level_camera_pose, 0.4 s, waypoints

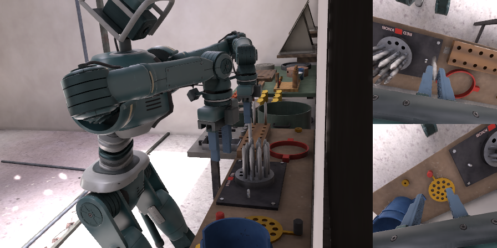R 56 340 832, 1 100 0, 59 0 81, 44. L 173 372 1179, 0 100 1, 31 -1 95, 11. Base. Camera 540, -3 30 95, 100 8 0
R514585458501600500559500581044 L543593545500600501531499595011 B500500500

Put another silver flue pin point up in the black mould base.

L534594522500600501532499595000
